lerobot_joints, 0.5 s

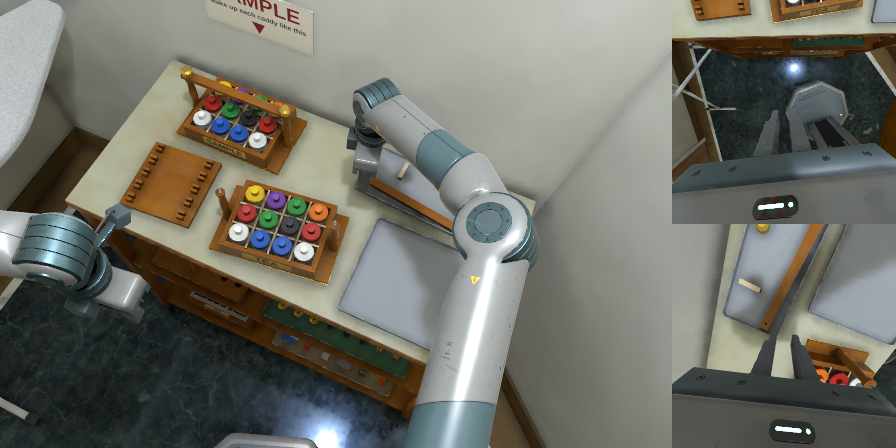R joints 101 20 -120 61 -67 72 -47, 767 -193 83, 0 0 -100, -99 14 0, 27. L joints 111 45 -87 137 -68 91 -100, 392 180 247, 0 0 -100, -23 -97 0, 17. Torso joints 659. Base. Camera 175 -137 1087, 43 0 -90, 7 -100 3
{"right_j1.pos": 100.7, "right_j2.pos": 19.6, "right_j3.pos": -120.2, "right_j4.pos": 60.9, "right_j5.pos": -67.3, "right_j6.pos": 72.2, "right_j7.pos": -47.1, "right_grip.pos": 21, "left_j1.pos": 110.6, "left_j2.pos": 44.6, "left_j3.pos": -87.2, "left_j4.pos": 137.5, "left_j5.pos": -67.7, "left_j6.pos": 90.8, "left_j7.pos": -99.7, "left_grip.pos": 13, "t1.pos": 659.1, "forward.pos": 0.0, "left.pos": 0.0, "turn_left.pos": 0.0}

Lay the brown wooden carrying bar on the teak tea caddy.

{"right_j1.pos": 97.3, "right_j2.pos": 20.6, "right_j3.pos": -121.8, "right_j4.pos": 53.5, "right_j5.pos": -66.3, "right_j6.pos": 71.2, "right_j7.pos": -35.1, "right_grip.pos": 21, "left_j1.pos": 110.6, "left_j2.pos": 44.6, "left_j3.pos": -87.2, "left_j4.pos": 137.5, "left_j5.pos": -67.6, "left_j6.pos": 90.8, "left_j7.pos": -99.7, "left_grip.pos": 13, "t1.pos": 659.1, "forward.pos": 0.0, "left.pos": 0.0, "turn_left.pos": 0.0}
